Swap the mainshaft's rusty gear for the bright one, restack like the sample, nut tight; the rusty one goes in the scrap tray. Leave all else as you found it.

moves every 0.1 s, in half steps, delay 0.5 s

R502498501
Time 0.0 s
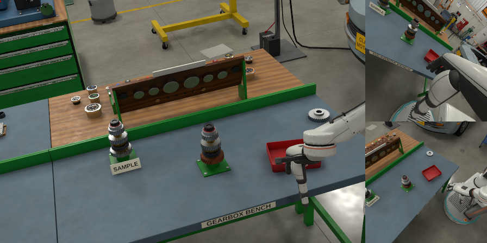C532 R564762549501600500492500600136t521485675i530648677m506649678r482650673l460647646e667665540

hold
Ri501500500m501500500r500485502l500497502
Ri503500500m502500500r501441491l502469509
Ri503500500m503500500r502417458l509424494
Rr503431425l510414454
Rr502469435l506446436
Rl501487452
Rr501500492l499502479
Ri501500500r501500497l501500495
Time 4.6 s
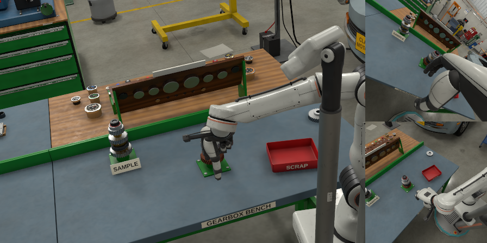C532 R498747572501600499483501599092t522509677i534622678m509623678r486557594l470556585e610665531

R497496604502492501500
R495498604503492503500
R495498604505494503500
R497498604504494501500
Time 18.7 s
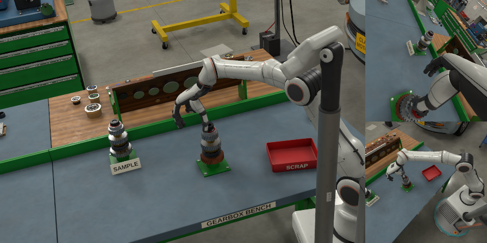C532 R480763657507600496414509551100t532501676i534622678m509622678r486557594l469556584e575682571

R516496508t494511500
R513496511t495512500
R510498514t496513500
R508498517t497514500
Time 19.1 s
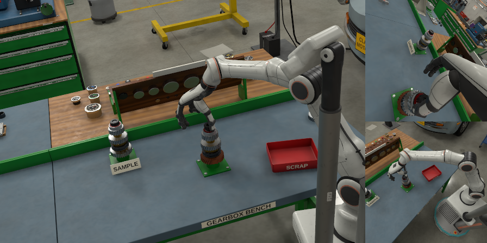C532 R484763656507600496414508551105t521496675i534622678m509622678r486557594l469556584e578680569

R503498520t498515500
R498496519t500515500
Rt503515501
Rt506514501
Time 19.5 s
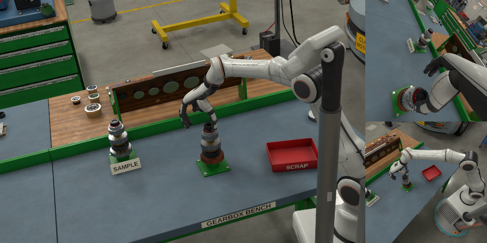C532 R487762657507600496414509551099t519502676i534622678m509622678r486557594l469556584e579679569

R497496497t508512501
Rt509511501
Rt510511501
R497498495t511511501
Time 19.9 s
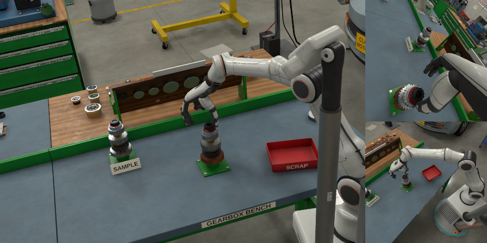C532 R489762661508600496414509550094t514507675i534622678m509622678r486557594l469556584e579681571

R512494497504500507500t512511501
R535490500508502515500t510509501i500499500m500498500
R546488493508516515500t505507500i500493500m500493500
R545492481504532507500t500507500i500488500m500488500
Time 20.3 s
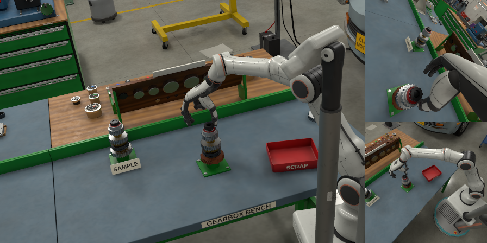C532 R489762662508600496414509549090t514511676i534622678m509622678r486557594l469556584e579681572

R534494471500538502500t497503500i500488500m500488500
R521496468500538500500t498502500i500495500m500495500
R508496467500538498500t499502500i500495500m500495500
R500498467500540498500t500503500
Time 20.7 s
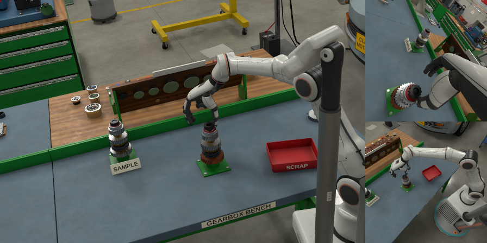C532 R492762662503600499413503549083t522518677i534622678m509622678r486557594l469556584e582678569

R488498478501540498500t500501500i500498500m500499500
R480496493501538498500t501510498i500495499m500495499r500500498l501500498
R484498500500546498500t500501500i500499500m500499500r500500501l501500500
R494498499500556498500r500500501
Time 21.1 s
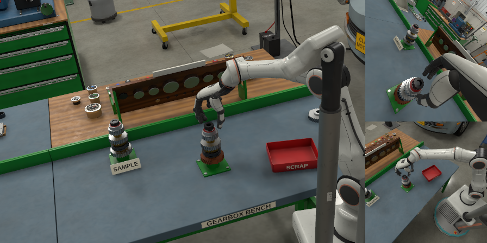C532 R499761658499600500428499570065t522523677i534610678m509609678r486557594l469556584e589672559

R500498500502562500500m500502501r500500501
R500496500502570500500t500499500
R502498500500580498500
R502498500500586498500
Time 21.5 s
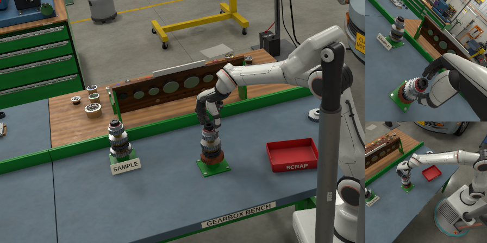C532 R497761653499600500452500588058t522527677i534606678m509606678r486557593l469556584e588671554

R501500498500586498500
R501500498499584496500
R501500498499578496500
R501500498500570498500
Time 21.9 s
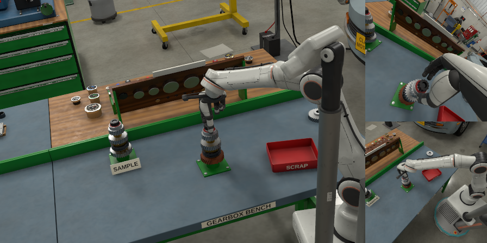C532 R496761654499600500496500600058t521527677i534606678m509606678r486557594l470556584e581673556

R501500496498562499500
R501502496498540499500
hold
hold
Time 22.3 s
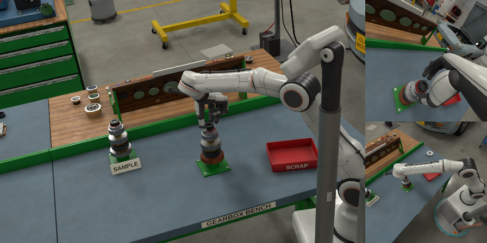C532 R497760654499600501557500582058t521527677i534606678m509606678r486557594l470556584e566683563

Rt500503500i500497500m500497500
Rt500509500i500491500m500491500
Rt500512500i500487500m500487500
Rt500511500i500487500m500487500
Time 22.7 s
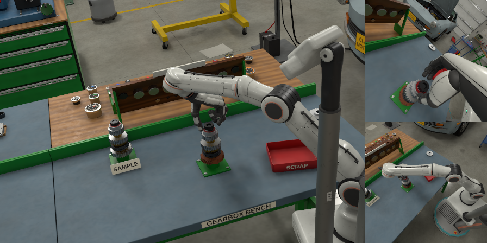C532 R496761654499600501586500551058t521527677i534606678m509606678r486557594l470556584e555696571

Rt500502500i500497500m500497500
Rt500506498i499499499m500499498r500500498l500500499
R504498499t501519494i499494497m500495496r500500496l500500497
Rt503532489i498487495m499487494r500500496l501500496
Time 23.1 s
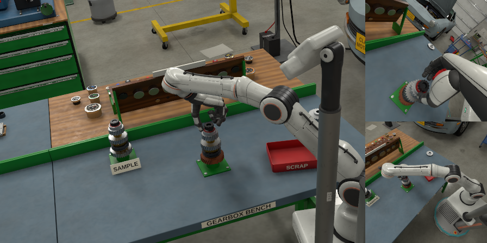C532 R496761653500600500586500550051t522530677i534602678m509602678r486557594l470556584e555697571

Rt503533489i498487496m499488495r500500496l501501496
Rt503534489i498484496m499486495r500500496l501501496
Rm500486495r500501496l501501497
R506492501500486500500r500501496l500501497
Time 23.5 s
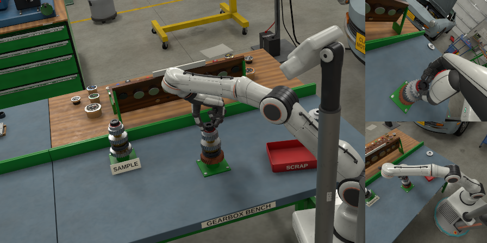C532 R496761653500600500586500551035t522536677i533593678m509593678r486557593l470556584e554697571

R504490501500468500500m500487495r500501496l500501497
R504488501502448500500t503535488i498486495r500501496l500501497
R504488501502434501500
R504490501502426501500r499501497l500501497
